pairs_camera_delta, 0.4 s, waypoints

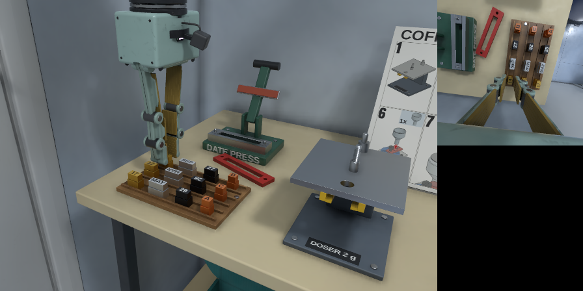R -101 4 637, -3 91 42, -50 35 -79, 24. Camera 324, 2 -91 -42

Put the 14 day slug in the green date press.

position x=+0 y=+0 z=+0 rotation rx=-0.1 ry=+0.0 rz=-0.1 grip=-24
